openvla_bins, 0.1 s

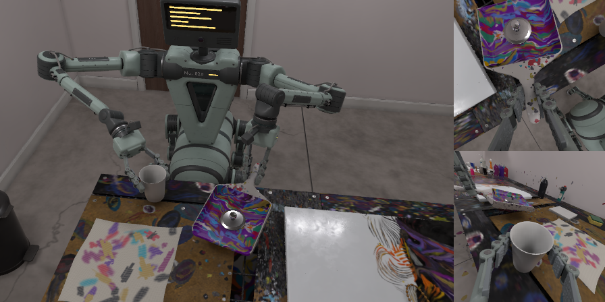R -211 84 1109, 57 76 -30, -77 38 -51, 70. L 74 71 1108, -15 88 45, -92 -29 27, 23. Camera 873, 5 -76 -65

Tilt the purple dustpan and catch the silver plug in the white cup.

128 128 128 128 128 128 152 129 128 128 128 129 128 29
